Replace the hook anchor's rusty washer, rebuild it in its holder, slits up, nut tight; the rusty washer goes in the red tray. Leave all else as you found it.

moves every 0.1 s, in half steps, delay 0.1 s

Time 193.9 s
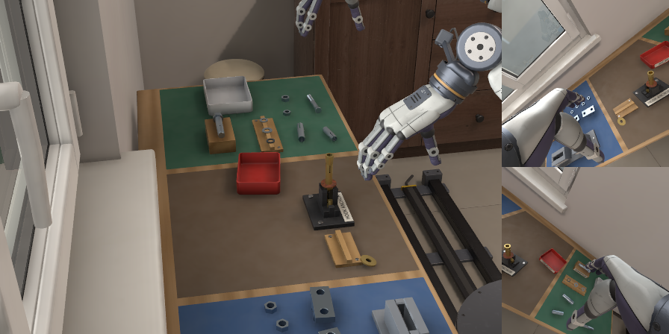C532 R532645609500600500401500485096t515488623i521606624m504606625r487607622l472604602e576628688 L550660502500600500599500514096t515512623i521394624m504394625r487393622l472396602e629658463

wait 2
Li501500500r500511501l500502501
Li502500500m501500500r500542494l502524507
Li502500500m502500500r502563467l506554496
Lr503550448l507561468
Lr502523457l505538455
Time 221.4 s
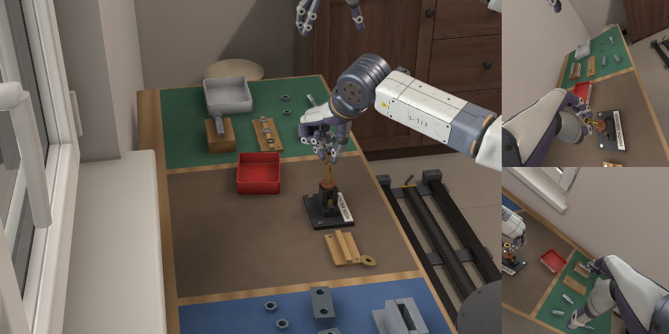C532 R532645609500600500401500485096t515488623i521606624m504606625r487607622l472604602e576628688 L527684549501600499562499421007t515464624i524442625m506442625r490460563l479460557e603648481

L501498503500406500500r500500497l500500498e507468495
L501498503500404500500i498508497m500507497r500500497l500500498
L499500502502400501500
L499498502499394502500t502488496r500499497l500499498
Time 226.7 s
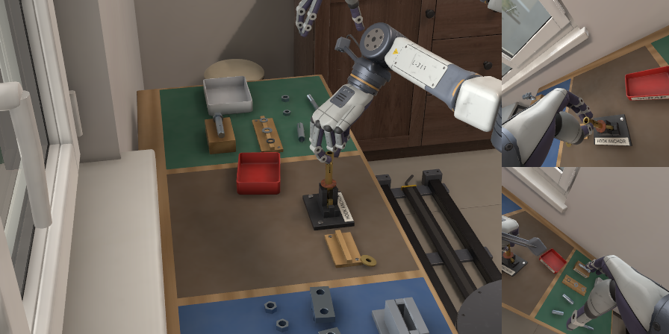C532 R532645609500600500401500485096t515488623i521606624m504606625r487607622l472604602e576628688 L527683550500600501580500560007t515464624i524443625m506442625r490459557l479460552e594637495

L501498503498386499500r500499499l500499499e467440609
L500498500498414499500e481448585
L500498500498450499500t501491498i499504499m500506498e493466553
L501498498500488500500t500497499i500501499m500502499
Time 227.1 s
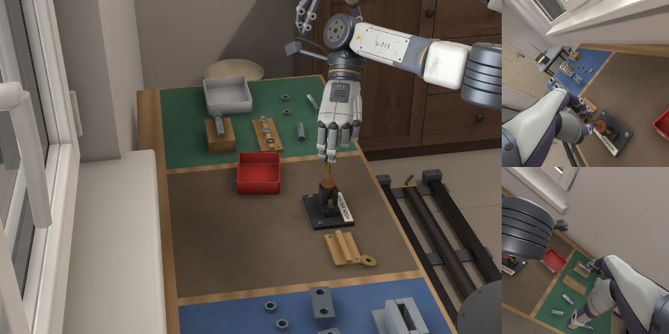C532 R532645610500600500401500485096t515488623i521606624m504606625r487607622l472604602e576628688 L527683550500600500517500599007t515464624i524443625m506442625r490458556l478458551e587627515

L500498500500522500500t500501500i500499500m500499500r500501501l500501501
L501498498501564498500t500503500i500497500m500497500
L501498498501598498500e535480423
L501498498500614500500
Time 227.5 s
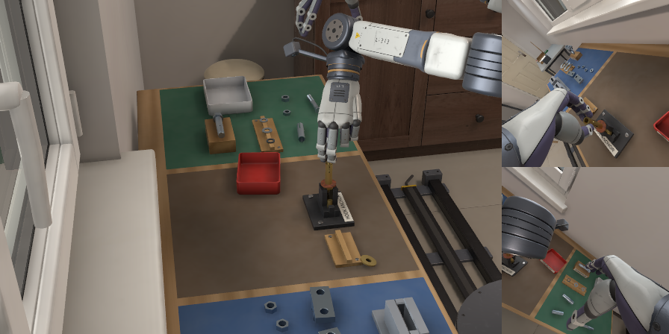C532 R532645609500600500401500485096t515488623i521606624m504606625r487607622l472604602e576628688 L527683550500600500529500596011t515467624i524441625m507440625r490459557l478459551e589624513

L503500499500616500500
L502500501503616499500i500498500m500498500r500500502l501501503e552512403
L500502500503618499500t500501500r500501506
L501500498502614501500e549528422
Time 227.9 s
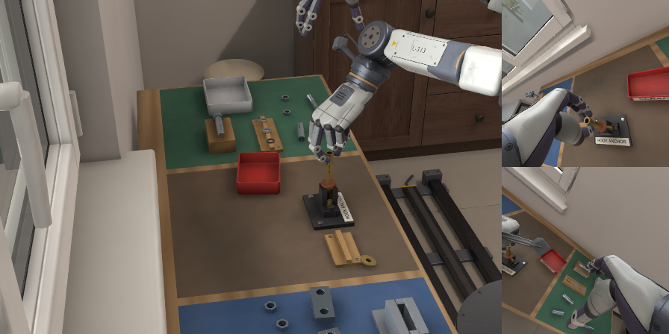C532 R532645609500600500401500485096t515488623i521606624m504606625r487607622l472604602e576628688 L527683550501600500589500546014t515468624i524439625m507439625r490459558l478460552e598623494

L501502498502606501500i500499500l501502503
L498500499502598501500r500500502l501502503
L496502498502592501500r500500502
L496500498502588501500r500500502e506536485
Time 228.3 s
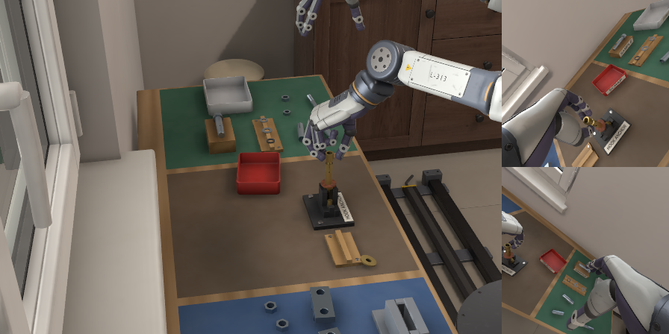C532 R532645609500600500401500485096t515488623i521606624m504606625r487607622l472604602e576628688 L527683550500600499596500472016t515469624i524438625m507437625r490460563l479462557e606630481

L498500499501588498500r500500502l500499501e493552496
L500500500500588500500e477576511
L500502500500592500500l500499501e463590528
L499504497500602500500l500500501
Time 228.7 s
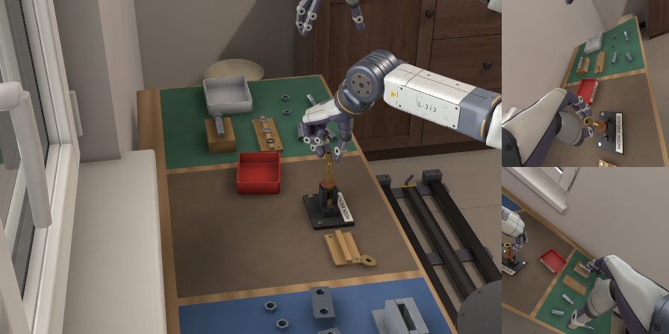C532 R532645609500600500401500485096t515488623i521606624m504606625r487607622l472604602e576628688 L527683550500600499562500421016t515469624i524437625m507437625r490460566l479462558e605641480

L498502499501600498500t500496500i500504500m500505500l500500501
L499500502502576501500
L501500503500540500500i500504500m500505500
L501500498500502500500t500501500i500504500m500501499
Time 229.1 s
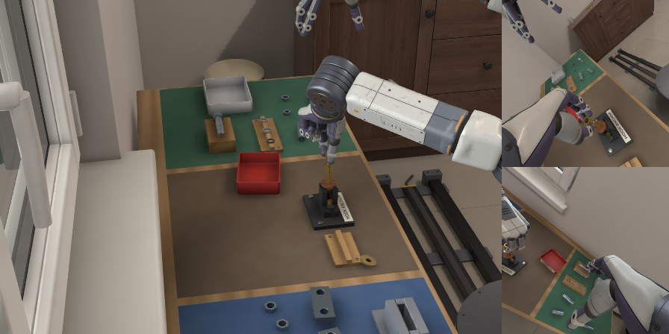C532 R532645609500600500401500485096t515488623i521606624m504606625r487607622l472604602e576628688 L527683550500600501503501400011t515466624i524440625m507440626r490460566l479461559e596650491

L501500498498466499500i500505500
L499500497497428501500i500505500
L500500500497402501500t500495499i499501500m500502500e551482436
L502498501501398503500t501489497i499501498m499505498r500500498l500499499
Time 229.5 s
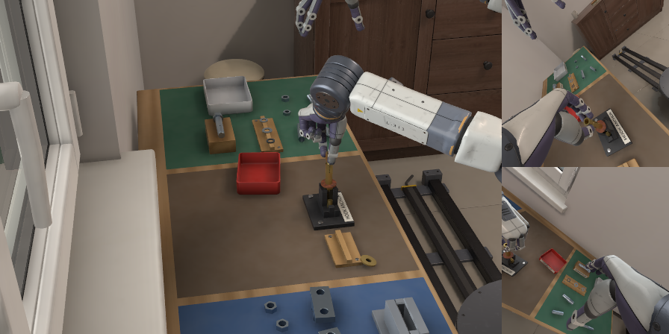C532 R532645609500600500401500485096t515488623i521606624m504606625r487607622l472604602e576628688 L527683549501600499522499402010t515468624i524444626m507441625r490460566l479461559e598650487

L502500501502404501500t502485495i498503497m499507497r500500497l501500497
L502500501502406501500i499504498m499508497l501499497e522464480
L499498502500406500500i499505499r500500497
L501498503500404500500t501489497m500508497r500500497l500500498
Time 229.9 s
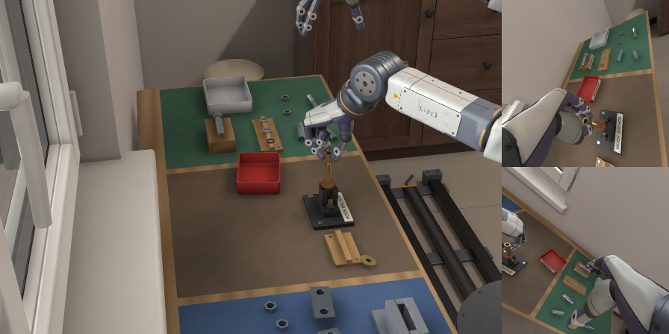C532 R532645609500600500401500485096t515488623i521606624m504606625r487607622l472604602e576628688 L527683549500600500579500439007t515464623i523444624m506441625r490460563l479461557e606644479

L499498502500400500500r500500497l500500498
L499498502500394500500i499505498r500500497l500500498
L499500502500388500500
L499500502499384502500t501488496r500499497l500499498
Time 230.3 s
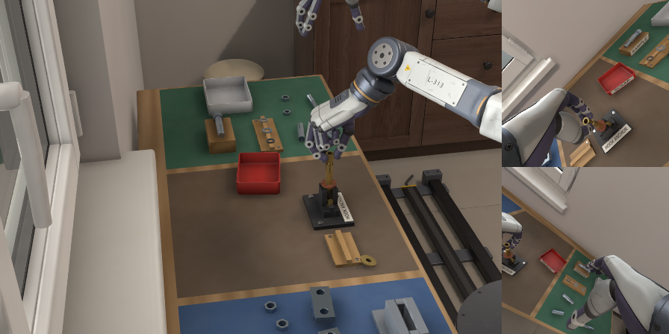C532 R532645609500600500401500485096t515488623i521606624m504606625r487607622l472604602e576628688 L527683550501600500600499504007t515465624i524445625m506442625r490460560l479460554e602638484

L499498502497380501500
L499500502498382499500e447478599
L499500502499382497500r499499499l500499499e459448607
L500498500499388497500e470436606
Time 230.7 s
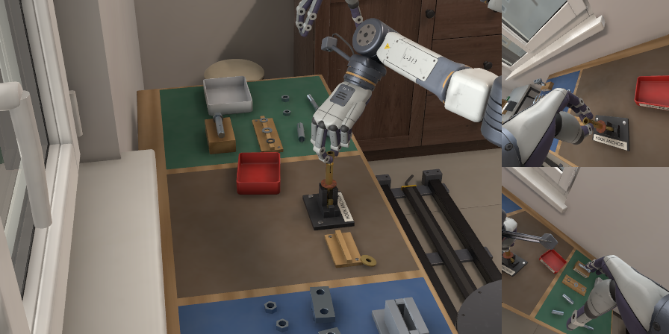C532 R532645609500600500401500485096t515488623i521606624m504606625r487607622l472604602e576628688 L527683550500600500565500576006t515465624i524445625m506442625r490459557l479459552e591635500

L501498503500414500500e481450585
L499498502499446502500i499504499m499508496r500499499l500499499e492468554
L501498498500476500500t501490497i499503499m499507496
Lt500493498i499502499m500506497r500499499
